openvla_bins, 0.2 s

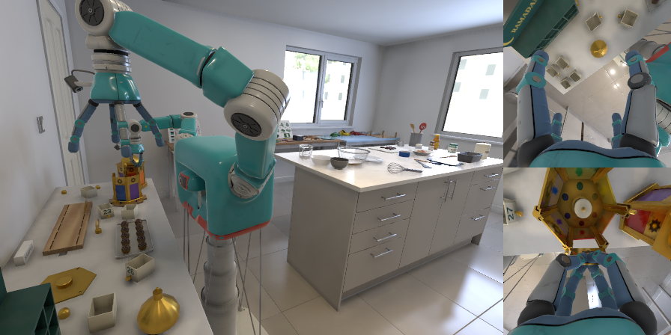R -627 -14 1374, -8 92 38, 32 -33 89, 0, tips 0 -7 123, 8 0 122, 0 7 123, -7 0 123. L -250 -45 476, -4 96 27, -55 -24 80, 126, tips 0 73 123, 73 0 123, 0 -73 123, -73 0 123. Base. Camera 577, 4 -96 -27

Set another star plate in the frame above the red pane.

129 130 129 128 128 128 0 128 128 128 128 128 128 128 128 128 128 128 128 128 128 128 128 128 128 255 128 128 128 128 128 128 128 128 128 128 128 128 128 128 128
